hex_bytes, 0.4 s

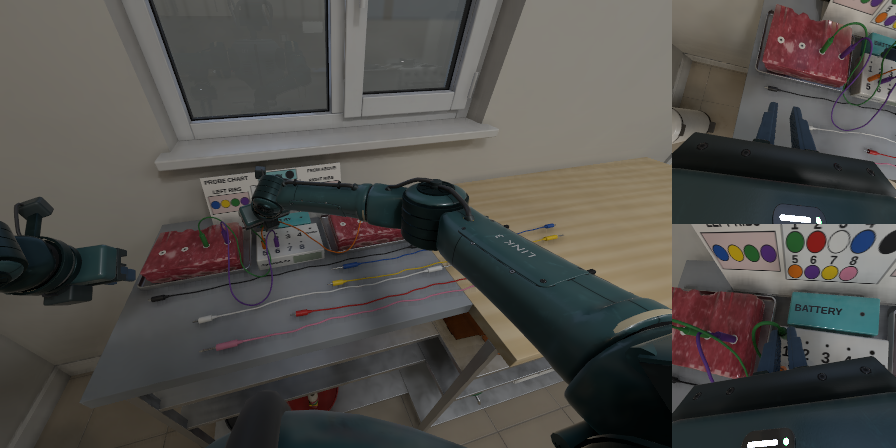R -203 419 527, -36 76 53, 83 0 56, 11. L -382 344 279, -14 82 55, 97 0 25, 19. Base. Head -14 39. Camera 514, 0 63 78, 100 0 0

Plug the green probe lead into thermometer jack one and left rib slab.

7C880784C800800800FFF800800800800800800D43800800800800800
